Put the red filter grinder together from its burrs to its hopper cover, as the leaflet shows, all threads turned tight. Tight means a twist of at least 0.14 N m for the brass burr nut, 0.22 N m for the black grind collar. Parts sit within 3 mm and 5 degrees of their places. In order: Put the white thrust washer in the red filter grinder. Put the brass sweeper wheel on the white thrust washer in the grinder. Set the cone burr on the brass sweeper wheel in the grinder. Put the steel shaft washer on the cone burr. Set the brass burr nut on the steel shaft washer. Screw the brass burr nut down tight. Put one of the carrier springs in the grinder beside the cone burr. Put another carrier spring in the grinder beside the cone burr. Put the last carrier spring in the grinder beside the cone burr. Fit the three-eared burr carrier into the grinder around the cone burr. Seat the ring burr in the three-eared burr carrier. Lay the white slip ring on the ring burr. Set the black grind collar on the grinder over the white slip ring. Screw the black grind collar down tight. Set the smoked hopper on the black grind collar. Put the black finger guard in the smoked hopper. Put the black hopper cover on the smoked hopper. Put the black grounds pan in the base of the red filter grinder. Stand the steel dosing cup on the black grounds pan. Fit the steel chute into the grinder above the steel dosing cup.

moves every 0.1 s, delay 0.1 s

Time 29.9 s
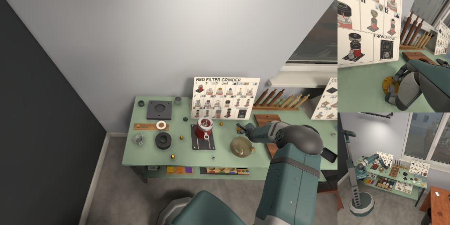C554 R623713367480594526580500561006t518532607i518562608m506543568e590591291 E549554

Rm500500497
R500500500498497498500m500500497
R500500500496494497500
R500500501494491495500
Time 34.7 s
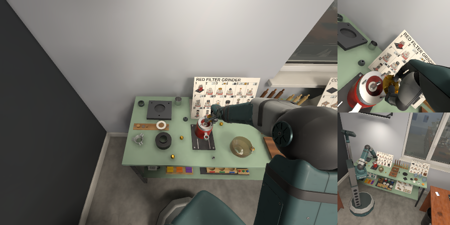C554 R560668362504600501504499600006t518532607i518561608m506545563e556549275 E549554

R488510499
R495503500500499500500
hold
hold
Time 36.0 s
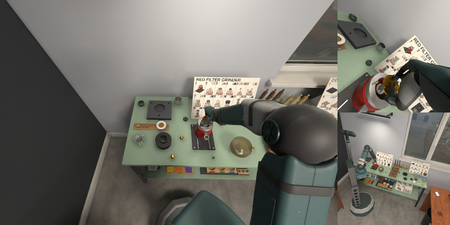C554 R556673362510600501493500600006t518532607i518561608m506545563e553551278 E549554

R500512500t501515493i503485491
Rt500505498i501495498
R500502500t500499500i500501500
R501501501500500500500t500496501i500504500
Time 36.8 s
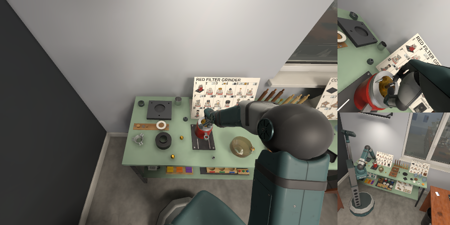C554 R556677362510599502493499600011t518527607i518562607m506545563e553553280 E549554

hold
Ri499507502
Ri499507502
Ri499508502
hold
R501499502i498508503
R500488503i498508503
R498478505t499494500i497514501m500499503
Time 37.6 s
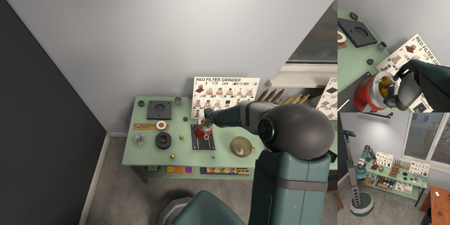C554 R556675362510599502493499600014t518527606i517568609m506545563e553553280 E549554

R489479513499498501500t498490501i499510498m500500506
R479487522500497501500t498491502i500505498m500500506
R471502531500496501500t498495500i500499499m500500506
R467514535499496502500t499498499m500500505
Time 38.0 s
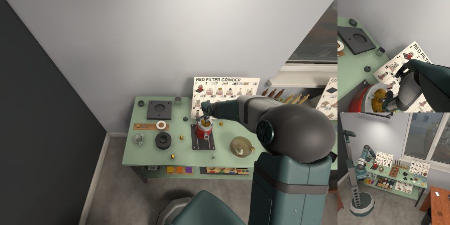C554 R550668369509600502490499599028t516518608i516578608m506544569e551551279 E549554

R466523534499496502500m500499505
R468529531500497502500
R473537527501498502500
R478543522501498501500
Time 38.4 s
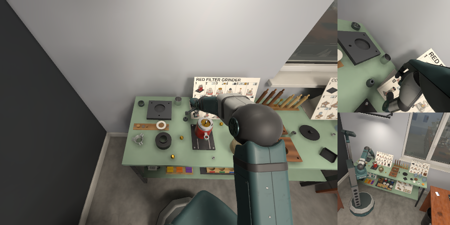C554 R536679383507600500485501599028t516517606i516576608m506543574e546564289 E549554

R484547515
R489547509501499501500
R494540505
R498530502
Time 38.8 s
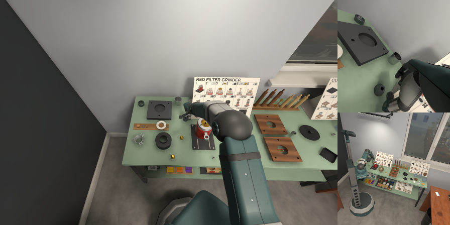C554 R530699389506600500483501599028t516517606i516576608m506543574e542582298 E549554

R500516500
R500505499
hold
hold
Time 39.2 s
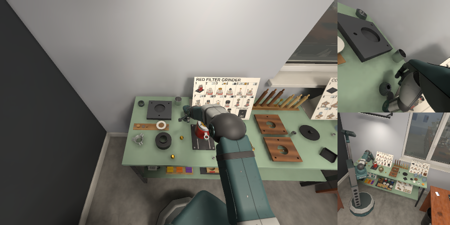C554 R529705390505600501483500599028t516517606i516576608m506543574e542589301 E549554

R500508499t500501500i500499500
R501516497500499499500
R501519498
R500516499
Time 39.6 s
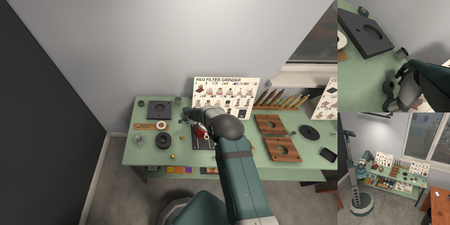C554 R530709389506600501482500598027t516518606i516576608m506543574e541591301 E549554

R500510499
hold
hold
Rt501505500i501495500
hold
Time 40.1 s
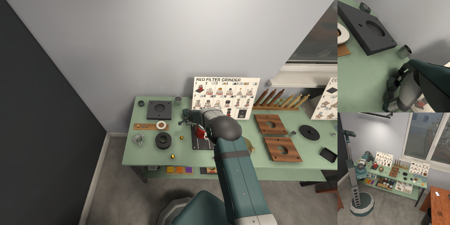C554 R530713389506600501482500598026t516518606i516575608m506543574e541595302 E549554

Ri501495500
Ri500495500
Ri500499500
Rt500501500
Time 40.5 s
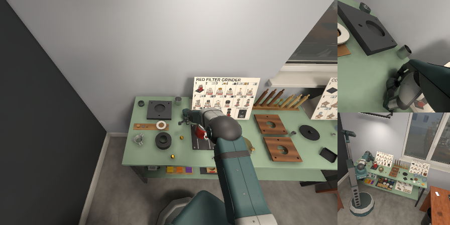C554 R530713389506600501482500598019t517523606i517570608m506543574e541595302 E549554

Rt500499499i500498499
Rt500502499i501496498m500500498
Ri501495498m500500497
Rt500503500m500500497
Rt500504499i500495499m500500497
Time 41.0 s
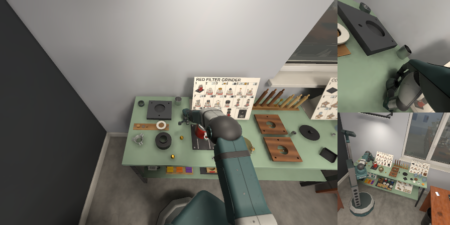C554 R530713389506600501482500598018t517523606i517569607m506543572e541595302 E549554

Rm500500497
Rm500500497
Ri501495498m500500497
R500500500501497498500
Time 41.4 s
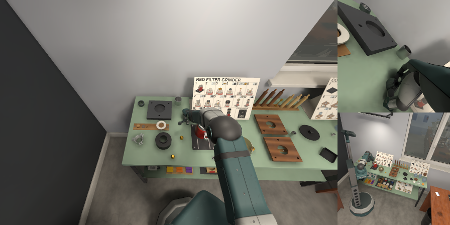C554 R530713389506600501482500598018t517523607i517569608m506543568e541595302 E549554

R500500500501493495500m500500497
R499500500502490493500
R499500500502489492500m500500497
R499500500502491493500
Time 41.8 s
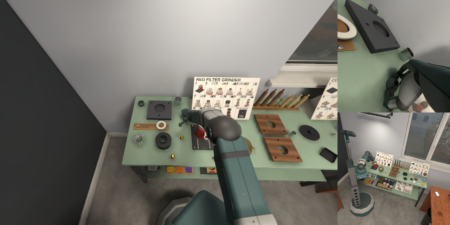C554 R530713389514599504471500596018t517524607i517569608m506543565e541594302 E549554

R500500500502493495500t500502499i500496499m500501499
Rt500501500i500499500m500500501
Rt500499500i500501500
Rt500496501i500503500
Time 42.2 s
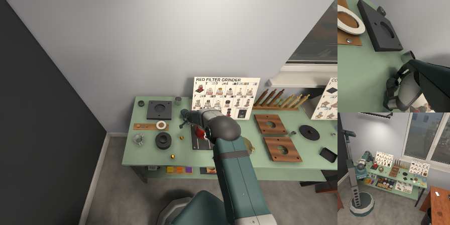C554 R530713389519598508463500593018t517524607i517569608m506544564e541594302 E549554

Rt500496500i500504500
hold
Rt500499499m500500504
Rm500500506
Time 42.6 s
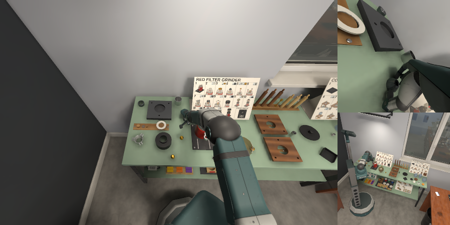C554 R530713389519598508463500593023t517520607i517573608m506543565e541594302 E549554

Rm500500506
Rm500500505
hold
Rm500500502
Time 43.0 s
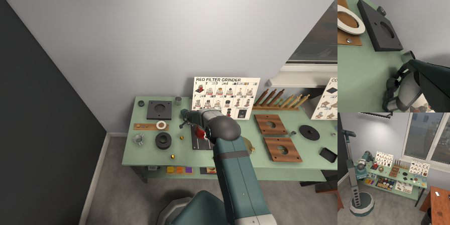C554 R530713389519598508463500593023t517520606i517573608m506543572e541594302 E549554

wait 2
R500501499m500500501
R500503499t500504500i500494499
hold
Ri500495500
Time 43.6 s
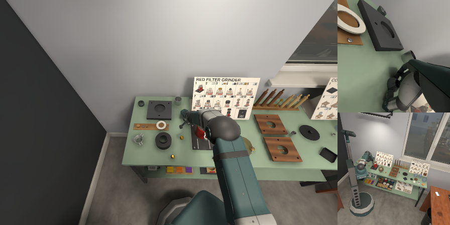C554 R530713389519598508463500593021t517521606i517570608m506543574e540595302 E549554

Rt500502500i500501500
Rt500506498i501493497m500501499
Rt501513496i503486494m500500497
Rt502518493i504481490
Rm500500497
Rt502520492i503480490m500500497
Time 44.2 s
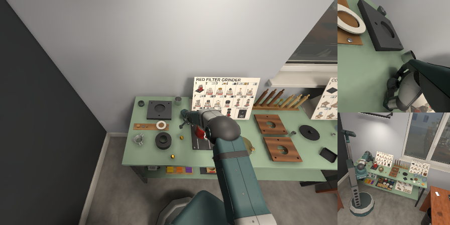C554 R530713389519598508463500593018t517523606i518569608m506543571e540595302 E549554

Rm500500497
Rm500500497
Rm500500497
hold
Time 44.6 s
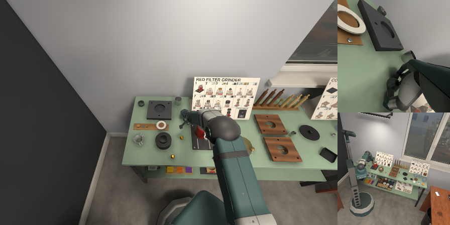C554 R530713389519598508463500593017t517524607i518569608m506543567e540595302 E549554

Rm500500497
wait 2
R501496499m500501498
R501491499
R500491500
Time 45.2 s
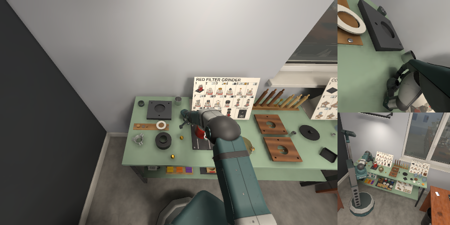C554 R530713389519598507463500593018t517523607i518568608m506544564e541594302 E549554

hold
hold
hold
R501486500
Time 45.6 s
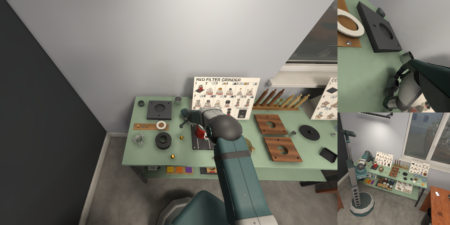C554 R530711389519598508463500593018t518523607i518568608m506544563e541592301 E549554

R501473500
R502464498
R503461496
R505459495
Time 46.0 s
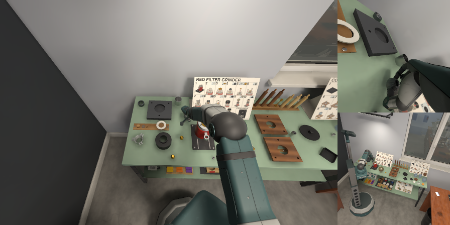C554 R530701389519598508463499593018t518523607i518568608m506544563e541585299 E549554

R507459493499501500500
R510460490499502500500
R514462487500502500500
R518467482500503500500
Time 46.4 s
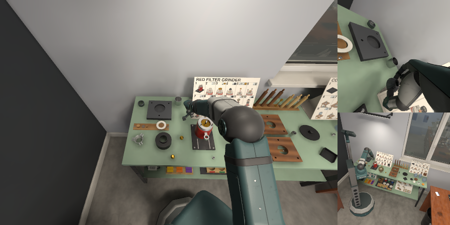C554 R533684385519598507465500594018t518523607i518568608m506544563e543570293 E549554

R522473478499504500500
R526480474499504500500
R529486472500505500500
R530491471500506500500
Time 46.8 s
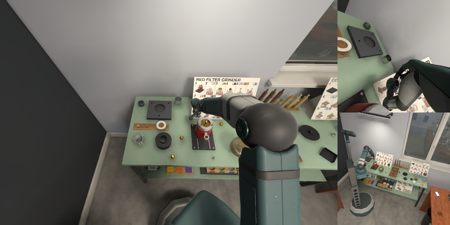C554 R542672376520598507470500595018t518523607i518568608m506544563e547557284 E549554

R529495472499506500500
R524503477499504500500
R517508484499503500500
R510507492
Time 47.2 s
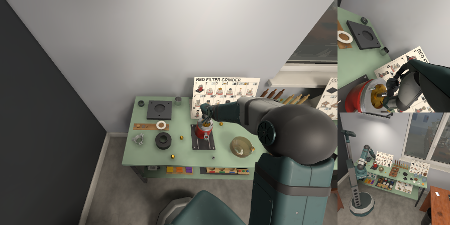C554 R553670365520598505477499597018t518523607i518568608m506544563e551551278 E549554

hold
R501500499500500500500
hold
hold
